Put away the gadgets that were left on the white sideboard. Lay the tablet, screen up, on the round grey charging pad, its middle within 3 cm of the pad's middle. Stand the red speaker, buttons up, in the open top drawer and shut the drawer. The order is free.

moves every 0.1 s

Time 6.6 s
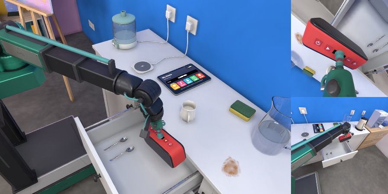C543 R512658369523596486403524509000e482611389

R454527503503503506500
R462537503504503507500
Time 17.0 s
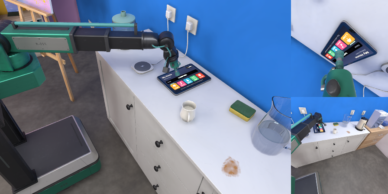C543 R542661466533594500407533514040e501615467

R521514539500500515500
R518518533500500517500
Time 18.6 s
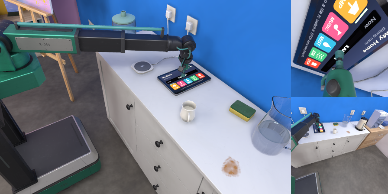C543 R553679484500600500401500515040e528629483

R500508500500500500460
R500505500
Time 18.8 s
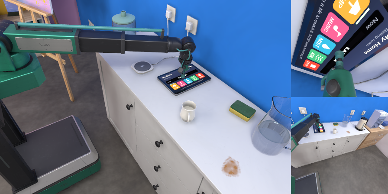C543 R553681484500600500401500515040e528630483

R500503500
hold
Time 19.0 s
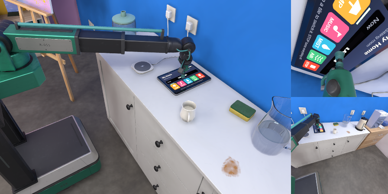C543 R553681484500600500401500515000e528631483

hold
hold
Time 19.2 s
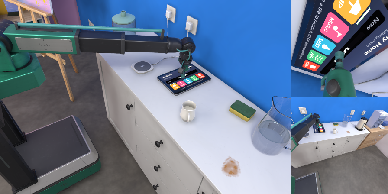C543 R553681484500600500401500515000e528631483

hold
hold
R500492500
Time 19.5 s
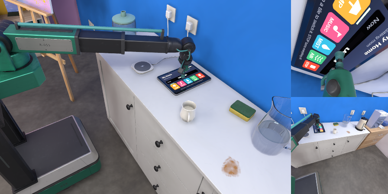C543 R553681484500600500401500515000e528631483

R497484501
R486476506
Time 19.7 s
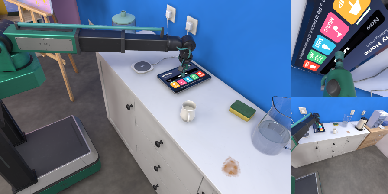C543 R552677485500600500401500515000e527628483

R473474512
R462482518
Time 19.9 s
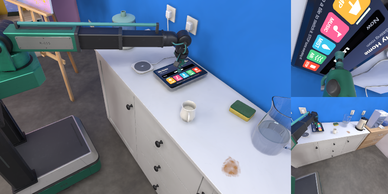C543 R545672488500600500401500514000e522624485

R455492520
R452497522
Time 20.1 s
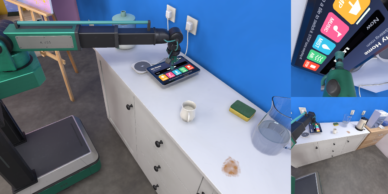C543 R535672493500600500401500514000e513622489

R451498522
R453498521
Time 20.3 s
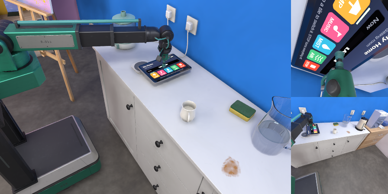C543 R524671497500600500401500515000e502622493

R453499522
R453498522
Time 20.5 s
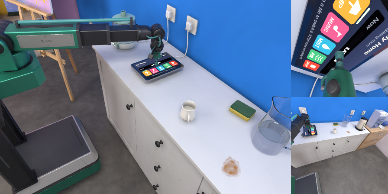C543 R514672502500600500401500515000e492622497

R453498522
R456501520
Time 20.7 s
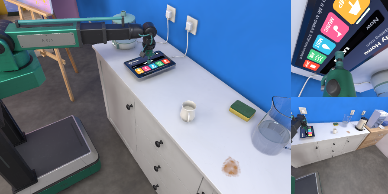C543 R504672507500600500401500515000e482622501

R462505517
R476510511
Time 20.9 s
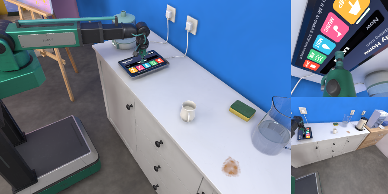C543 R497673510500600500401500515000e474623504

R492513503
R499511500
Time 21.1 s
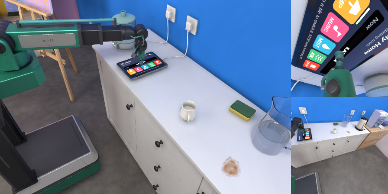C543 R496677510500600500401500515000e472626505

R500505500
R500502500
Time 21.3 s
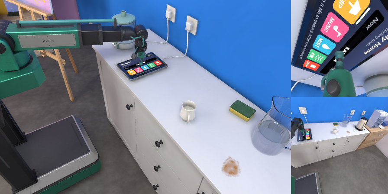C543 R496677510500600500401500515000e472627505

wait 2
R500503500500500500530
hold
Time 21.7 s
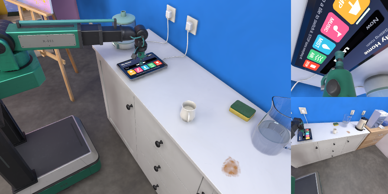C543 R496677510500600500401500515000e472627505

hold
hold
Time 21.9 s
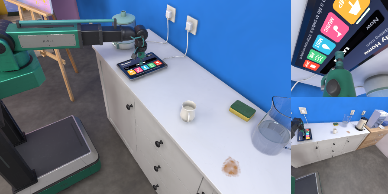C543 R496677510500600500401500515040e472627505

hold
hold
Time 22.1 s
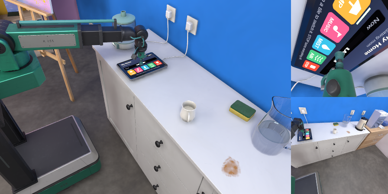C543 R496678510500600500401500515040e472627505

R500497500
R500488500
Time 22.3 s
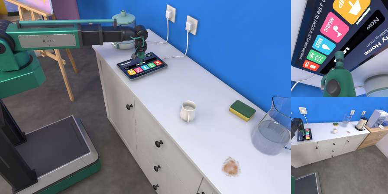C543 R496677510500600500401500515040e472627505

R496477499500500499500
R491466498501500497500
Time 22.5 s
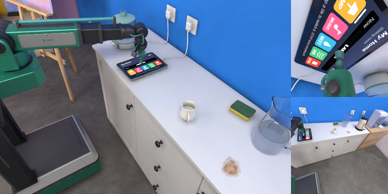C543 R496672510501600500401501515040e471623504

R484461496502500494500
R477461495503500489500
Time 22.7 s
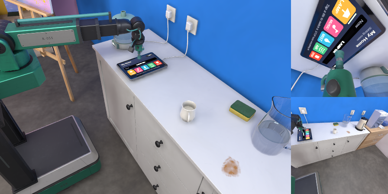C543 R492664510505600501401505515040e466616503

R472464494503500486500
R471467493503500487500
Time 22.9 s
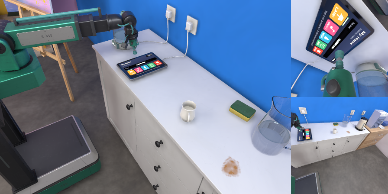C543 R486656508515599504402515515040e455610501

R475473494502500489500
R482481496502500491500
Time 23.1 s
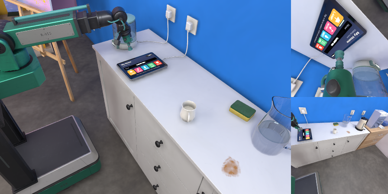C543 R481650507524597505404523515040e445605498

R489489498501500495500
R496495499
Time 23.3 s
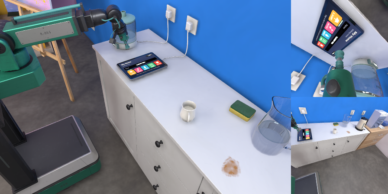C543 R478647506528596506405527515040e440604497

hold
hold
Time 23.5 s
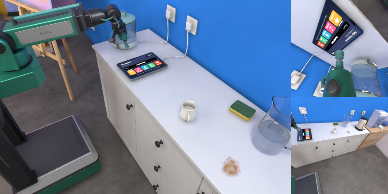C543 R478647506528596506405527515040e440604497

hold
hold
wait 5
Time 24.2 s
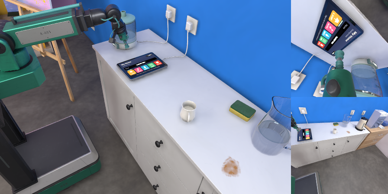C543 R478647506528596506405527515040e440604497

hold
hold
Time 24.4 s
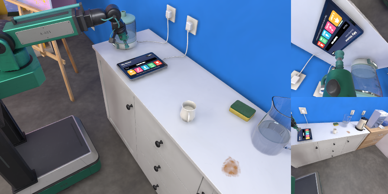C543 R478647506528596506405527515040e440604497

hold
hold
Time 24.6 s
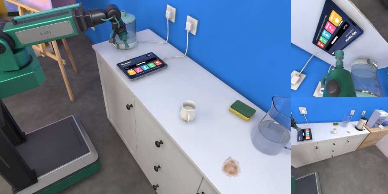C543 R478647506528596506405527515040e440604497

hold
hold
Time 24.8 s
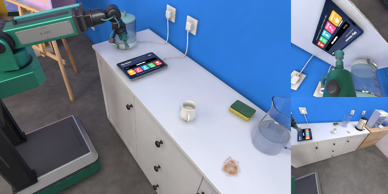C543 R478647506528596506405527515040e440604497

done
